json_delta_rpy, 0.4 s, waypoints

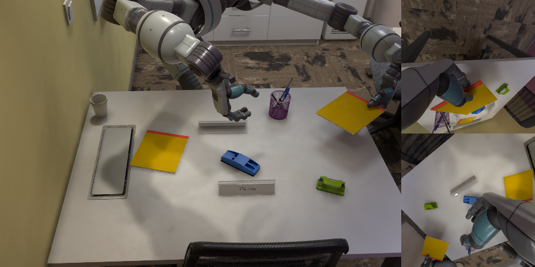R 689 -554 320, 32 86 -40, -13 -38 -92, 49, tips 21 24 153, 30 93 154, 6 93 154. L 906 -16 118, -14 -99 0, 1 0 100, 0, tips 22 -48 153, 30 -67 154, 6 -68 155. Camera 1317 -1466 1148, -51 55 -66, 73 68 0

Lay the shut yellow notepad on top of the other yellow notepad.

{"right": {"position": {"x": -0.7, "y": -0.2, "z": 0.4}, "thumb": {"thumb_x": 0.2, "thumb_y": -0.6, "thumb_z": -0.2}, "index": {"index_x": 0.0, "index_y": 0.1, "index_z": 0.0}, "middle": {"middle_x": 0.3, "middle_y": -0.4, "middle_z": 0.1}}, "left": {"position": {"x": -46.0, "y": -140.7, "z": 73.3}, "rotation": {"roll": -12.0, "pitch": 2.1, "yaw": -5.1}, "thumb": {"thumb_x": 2.8, "thumb_y": -25.8, "thumb_z": -10.9}, "index": {"index_x": -1.4, "index_y": 15.9, "index_z": -6.8}, "middle": {"middle_x": 0.5, "middle_y": 10.4, "middle_z": -4.5}}}
